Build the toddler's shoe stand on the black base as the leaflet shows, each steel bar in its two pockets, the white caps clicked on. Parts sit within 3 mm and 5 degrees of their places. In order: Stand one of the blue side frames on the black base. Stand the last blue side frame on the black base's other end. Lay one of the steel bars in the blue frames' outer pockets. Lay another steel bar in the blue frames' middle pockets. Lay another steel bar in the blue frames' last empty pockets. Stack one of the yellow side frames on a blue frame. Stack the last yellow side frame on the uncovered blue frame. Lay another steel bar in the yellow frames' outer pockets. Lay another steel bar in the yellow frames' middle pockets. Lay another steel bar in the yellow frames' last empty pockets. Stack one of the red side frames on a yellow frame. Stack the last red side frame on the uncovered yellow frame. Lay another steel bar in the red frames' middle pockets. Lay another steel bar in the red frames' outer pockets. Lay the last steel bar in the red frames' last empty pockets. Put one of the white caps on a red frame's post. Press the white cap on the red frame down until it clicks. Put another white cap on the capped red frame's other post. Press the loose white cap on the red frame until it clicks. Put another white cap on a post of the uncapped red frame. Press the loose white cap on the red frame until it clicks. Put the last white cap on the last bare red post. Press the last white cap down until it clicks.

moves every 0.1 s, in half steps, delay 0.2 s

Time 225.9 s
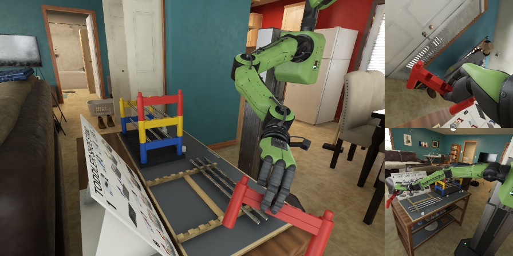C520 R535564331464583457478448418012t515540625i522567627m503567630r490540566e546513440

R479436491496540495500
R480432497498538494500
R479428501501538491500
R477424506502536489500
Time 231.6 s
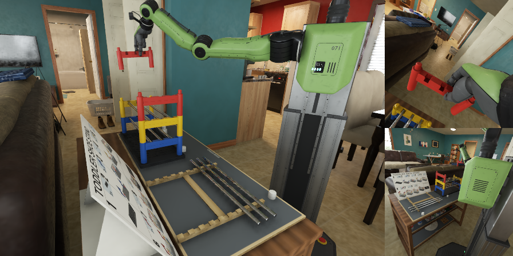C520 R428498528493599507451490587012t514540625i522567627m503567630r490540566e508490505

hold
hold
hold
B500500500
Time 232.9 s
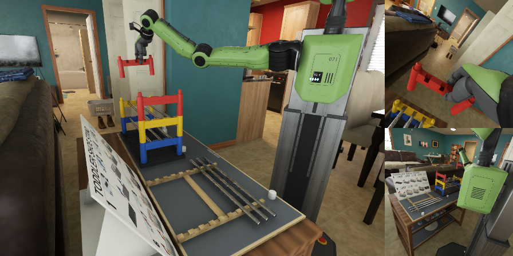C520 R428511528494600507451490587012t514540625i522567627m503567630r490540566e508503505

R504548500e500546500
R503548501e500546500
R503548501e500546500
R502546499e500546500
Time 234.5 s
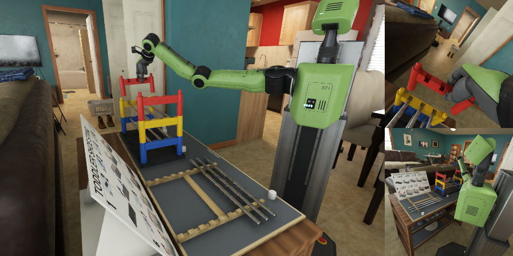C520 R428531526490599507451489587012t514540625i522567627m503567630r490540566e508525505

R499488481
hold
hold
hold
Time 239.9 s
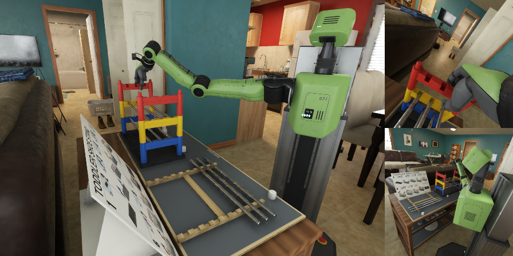C520 R427539522487599507451488586034t515522624i524571625m506572625r490540566e508535504

R500450500e500454500
R500444500e501450502
R500444500e501452502
R497452499e500454500
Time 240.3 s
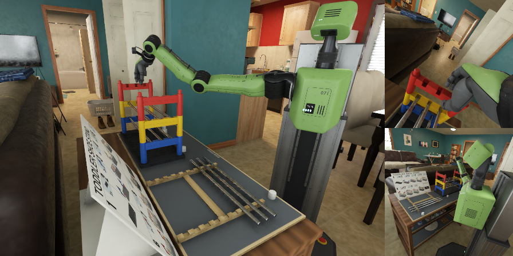C520 R428530522486599506451487586034t515522624i524571625m506572625r490540566e508527504

R497466499e499460498
R499484498
hold
hold
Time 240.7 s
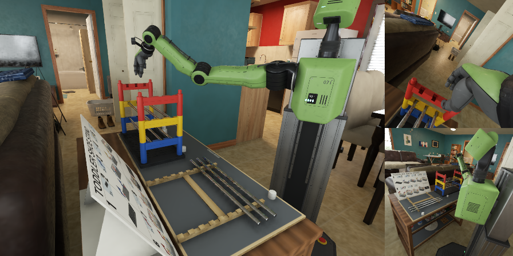C520 R427523522487599507451488586034t515522624i524571625m506572625r490540566e508519504

hold
hold
B499500501
B491500507
B477500518
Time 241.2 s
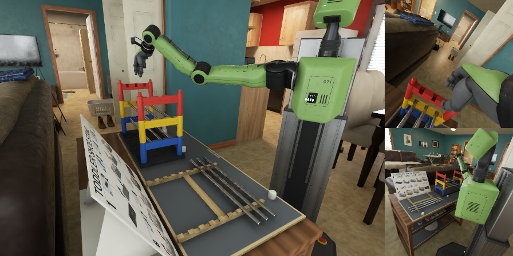C520 R427523522487599507451488586034t515522624i524571625m506572625r490540566e508519504

B461499531
R506496504 B449498540
B443498544
R499500498 B442498544
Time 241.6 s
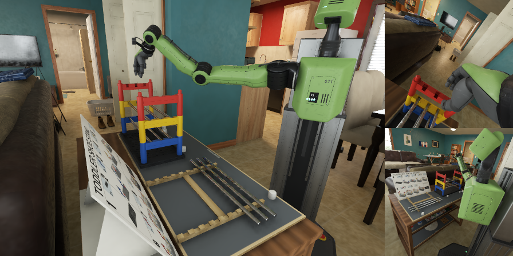C520 R430523518486599506446488583034t515522624i524571625m506572625r490540566e512519506

B448498540
B458499534
R499500498 B474499521
hold
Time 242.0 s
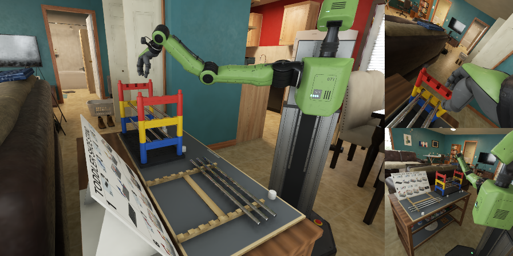C520 R436523513485599504436488576034t515522624i524571625m506572625r490540566e519520510

R497500499
hold
hold
hold
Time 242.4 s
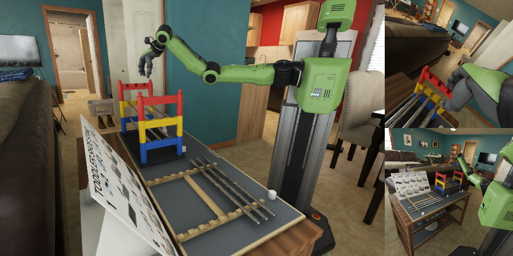C520 R437523512485599504434488574034t515522624i524571625m506572625r490540566e520519511

hold
hold
R504498477503496503500i500498500m500498500
R509494454508492505500t500504500i500495500m500495500
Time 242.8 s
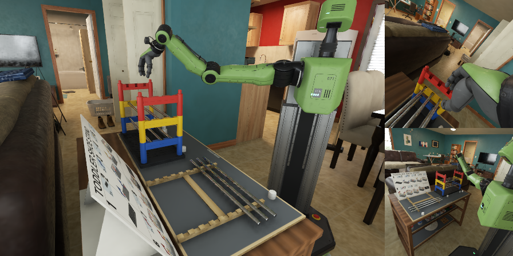C520 R437523512485599504434488574034t515522624i524571625m506572625r490540566e520519511

R517494425512486508500i500495500m500495500
R525494406515482512500i500495500m500495500
R533496394516478515500t500503501i500496500m500496500
R542498389517474517500t500503501
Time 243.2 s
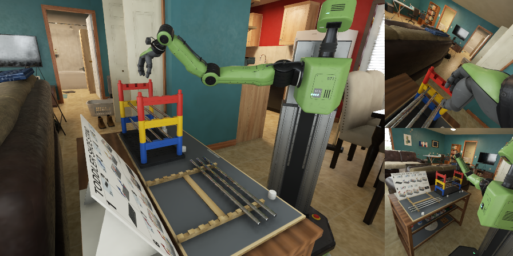C520 R439522504482598508431482570027t515525624i524567625m506567626r490540566e520522509

R549498390514470516500t500504500
R556500392513466517500t500504499i500497499m500497499r500500499
R562498396512464515500t500502500i500499500m500499500r500500499
R566498401509464514500r501500500
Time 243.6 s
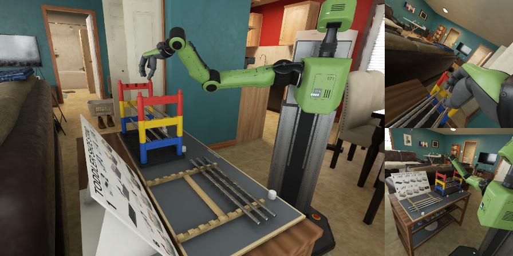C520 R447521480467593515422464551019t515529625i524563625m506564625r490540566e521531505

R570498408507462512500i500501500m500501500r500500501
R574500411507462512500i500501500
R578502416508460510500
R581506419507460508500
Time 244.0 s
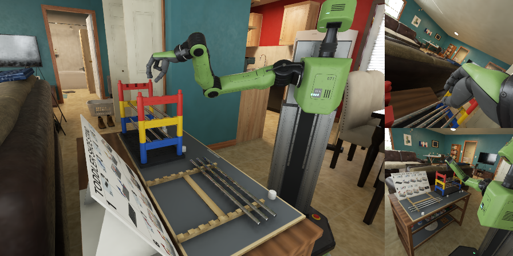C520 R460521460454588511416453527017t515531625i524563625m506563625r490540566e522538502

R582516421508460504500
R582526421508460499500
R578536422509462495500
R573544422509464490500
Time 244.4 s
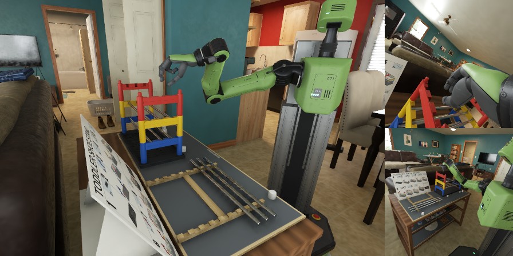C520 R476524443448585502415448500017t515531625i524563625m506563625r490540567e524546496

R568554424510466486500
R561564424511470483500
R553576429511476479500
R545584437512482474500
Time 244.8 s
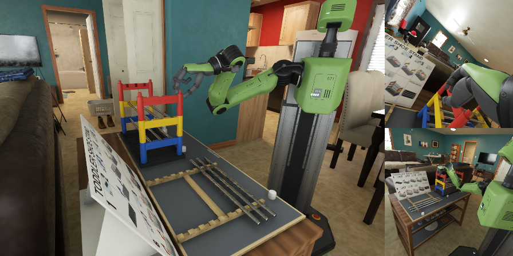C520 R489532429453588496414454478017t515531625i524563625m506563625r490540567e529554487

R539594445510488471500
R533600451509494471500
R530604455509498471500
R532604454507498472500
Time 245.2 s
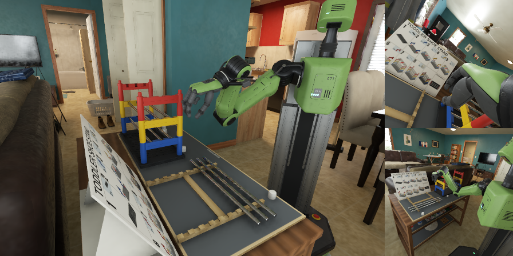C520 R500552415472596499411474463017t515531625i524563625m506563625r490540567e540566475

R541598449507496472500
R548592444505492475500
R553584442504488477500
R556580443501488480500
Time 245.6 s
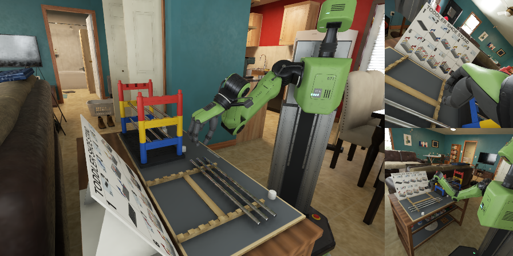C520 R506570407489599502409491460017t515531625i524563625m506563625r490540567e547572470

R549572454501490485500
R535562468500492489500
R519544482
R508530493501498497500
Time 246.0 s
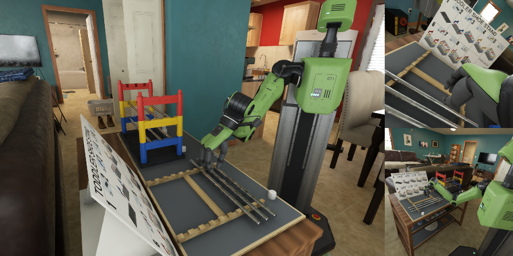C520 R518589395505600504412506452017t515531625i524563625m506563625r490540567e558579464

R502514499
R500504500500500500500
hold
hold
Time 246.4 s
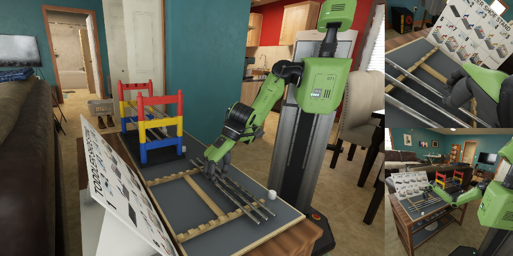C520 R520594394507600505413508451017t515531625i524563625m506563625r490540567e559580464

hold
hold
R498500501
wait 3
R501510502498500501500
R501522504498502501500
R500528504
R500524500
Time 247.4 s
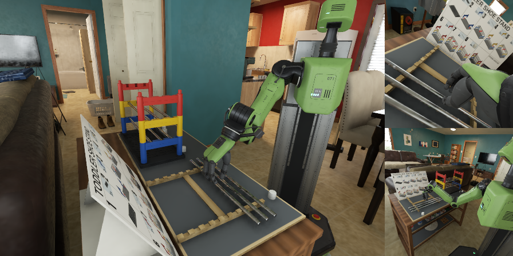C520 R519594394506600504413507451017t515531625i524563625m506563625r490540567e559580465

R500518500
R502514499500500500500
R500510500
hold
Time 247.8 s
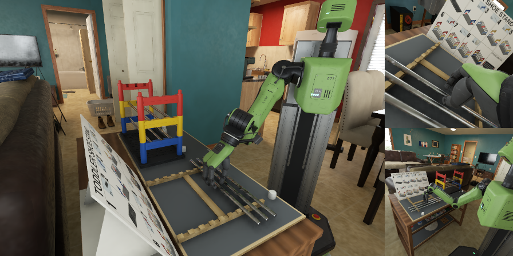C520 R519600394506600504413507452017t515531625i524563625m506563625r490540567e560582467

R500502500
hold
hold
Rt500508500i498494500m498494500
hold
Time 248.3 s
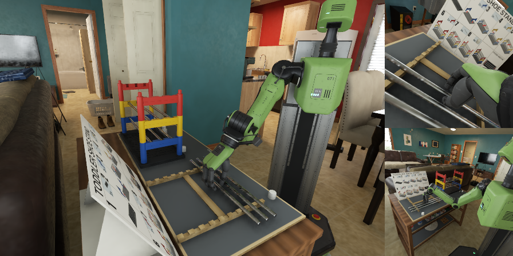C520 R519601394506600504413507452017t515531625i524563625m506563625r490540567e561582468

Ri498494500
Rt501509498i499494499m499497500
Rt501513496i499494499m499496499
Rt501516495i499494499m499494499
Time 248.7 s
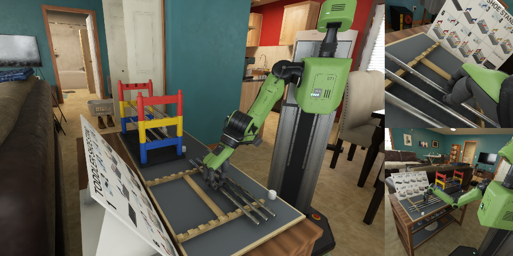C520 R519601394506600504413507452009t515535626i522559626m504559626r490540567e561582468

Rt501518494m500493498
Rt501519494i499493499m501492497
Rt501520493i499492498m502491495
Rt501521493
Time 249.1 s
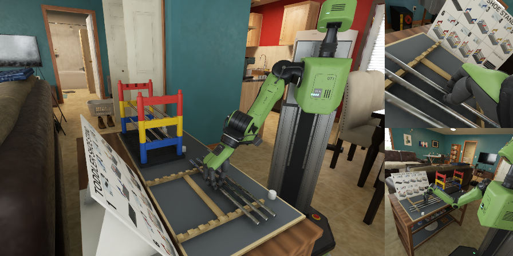C520 R520601394506600504413507452007t515536625i521558627m503558627r490540567e561582468

hold
hold
R500480500
R500456500
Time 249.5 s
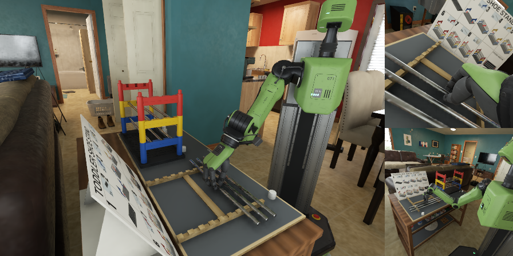C520 R520601394506600504413507452006t514537625i520558627m504558626r490540567e561582468

R497426497498498505500
R497408497498496507500
R491394493499492509500
R485388488501488508500
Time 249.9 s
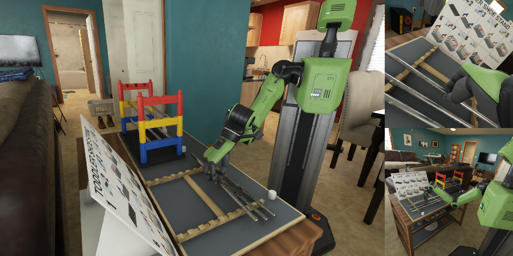C520 R519591394504600503413505451006t515538625i520559627m504559626r490540567e558579464

R478386487502486510500
R474388488500484513500
R469390490501484515500
R466390494501486515500
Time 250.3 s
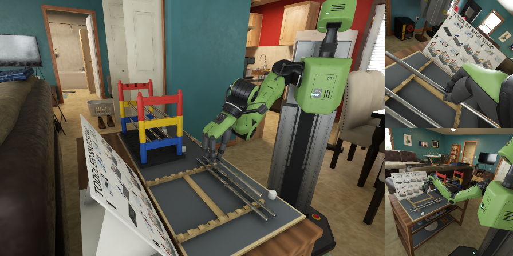C520 R516571392499600504416501445006t515538625i520559627m504559626r490540567e554571457

R460392500500490513500
R454396508500494513500
R445402518500498511500
R438408527499504509500
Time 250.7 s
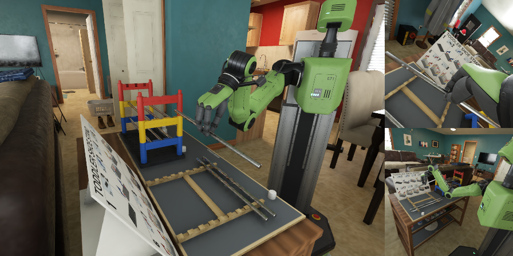C520 R509548391489599504423494437006t515538625i520559627m504559626r490540567e548557450

R429420539501510504500
R423430550502514499500
R419442558503516497500
R418450567502518495500
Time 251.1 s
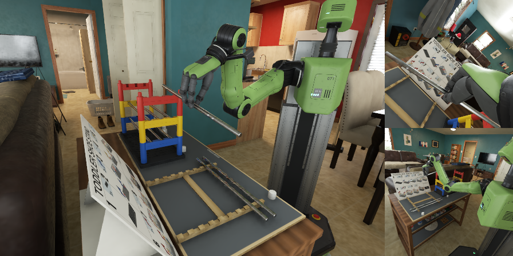C520 R494528398484599505421490439006t515538625i520559627m504559626r490540567e539539449

R421458574504516494500
R425460581504514492500
R431462585505510492500
R435462590505508490500
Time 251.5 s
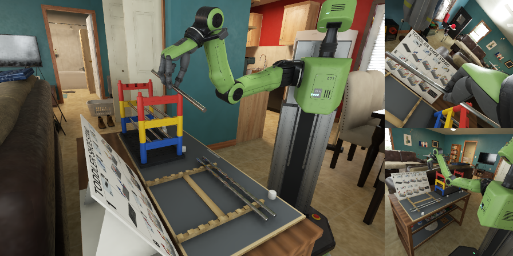C520 R478518412489599509414495449006t515538625i520559627m504559626r490540567e532527456

R441464594505506490500
R446468597503502490500
R450472600501500491500
R450476602499498492500
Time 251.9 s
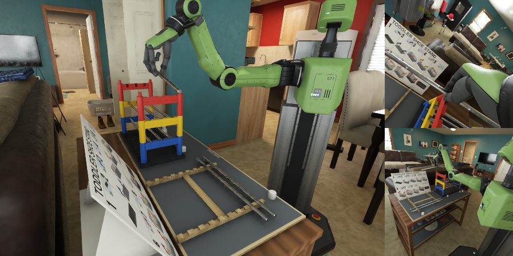C520 R467511428497599512412502453006t515538625i520559627m504559626r490540567e528517462

R453480605497498492500
R454486607495498493500
R457492608493496494500
R459498607490494495500
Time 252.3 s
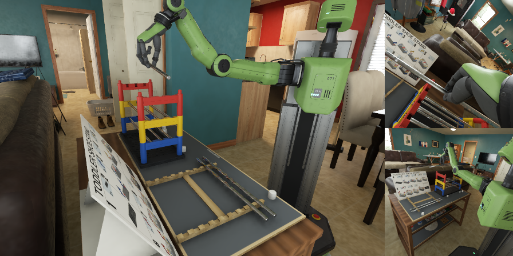C520 R456506452504599511413509452006t515538625i520559627m504559626r490540567e523505476

R461502602489494498500
R466504592487496500500
R475506571488496502500
R482506549492498503500
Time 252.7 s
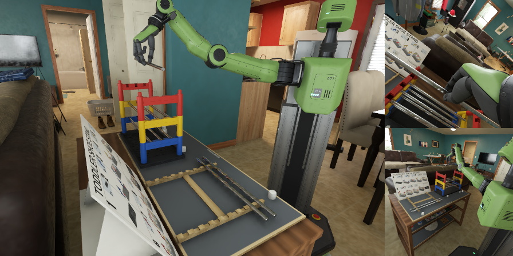C520 R448506473507600504415508448006t515538625i520559627m504559626r490540567e522498490

R490504525496498501500
R496500508
hold
hold
